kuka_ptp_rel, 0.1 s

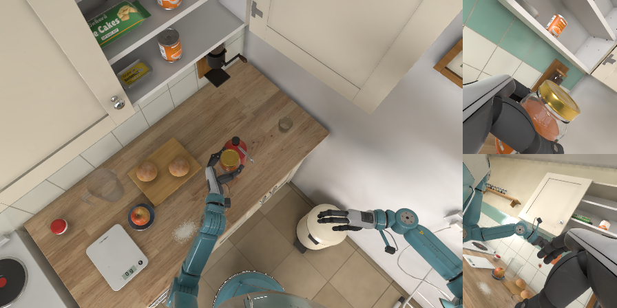R joints 56 72 -72 108 -16 50 92, 361 -172 1238, -6 71 -70, 19 70 69, 77, tips 15 1 124, 21 93 126, 4 93 126. L joints 16 13 -16 121 -7 -53 105, 554 155 1292, 74 -65 -17, -67 -75 -1, 63, tips 15 -7 125, 21 -91 128, 4 -79 125. Torso joints 524. Camera 181 155 2279, 37 0 -93, 3 -100 1

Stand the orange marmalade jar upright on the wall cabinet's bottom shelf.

R: PTP_REL {A1 -1.47, A2 1.52, A3 0.83, A4 0.52, A5 3.64, A6 -1.64, A7 -1.03}
R: GRIP(78.7)
L: PTP_REL {A1 3.45, A2 0.75, A3 0.10, A4 -1.32, A5 -0.99, A6 -2.76, A7 1.70}
L: GRIP(48.2)
